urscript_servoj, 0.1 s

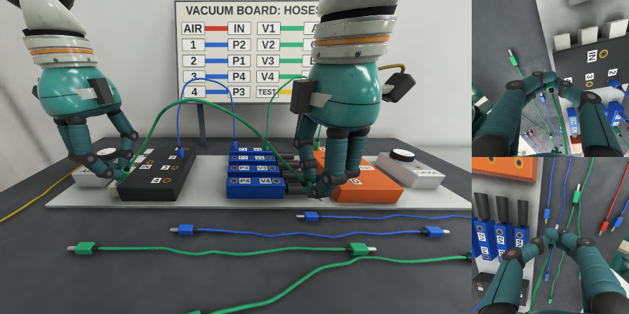R joints 104 52 -98 116 -90 70 74, 395 -110 105, 8 -6 -100, -98 -19 -7, 0, tips 0 -6 144, 12 0 143, -12 15 147. L joints 102 65 -104 107 -77 62 41, 438 198 98, -1 -8 -100, 96 -28 1, 0, tips 0 9 145, 12 1 143, -12 -13 147. Torso joints 484. Base. Head 0 29. Camera 199 0 246, 88 0 -48, 0 -100 0
servoj([1.8221, 0.8997, -1.7068, 2.0332, -1.5691, 1.2207, 1.2951]) # right
rq_move(255) # right
set_thumb([0.000, -0.006, 0.144]) # right
set_index([0.012, 0.000, 0.143]) # right
set_middle([-0.012, 0.015, 0.147]) # right
servoj([1.7884, 1.1325, -1.8071, 1.8686, -1.3498, 1.0757, 0.7128]) # left
rq_move(255) # left
set_thumb([0.000, 0.009, 0.145]) # left
set_index([0.012, 0.001, 0.143]) # left
set_middle([-0.012, -0.013, 0.147]) # left
set_torso([0.484])
set_base([0.000, 0.000, 0.0000])
set_head([0.0015, 0.5000])

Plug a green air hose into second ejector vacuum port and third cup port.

servoj([1.7945, 1.0184, -1.6876, 2.0790, -1.5658, 1.1666, 1.2620]) # right
set_thumb([0.000, 0.003, 0.140]) # right
set_index([0.012, -0.003, 0.142]) # right
set_middle([-0.012, -0.004, 0.139]) # right
servoj([1.7870, 1.0971, -1.7789, 1.8613, -1.3337, 1.0464, 0.7784]) # left
set_thumb([0.000, 0.000, 0.141]) # left
set_index([0.012, 0.003, 0.142]) # left
set_middle([-0.012, 0.006, 0.138]) # left
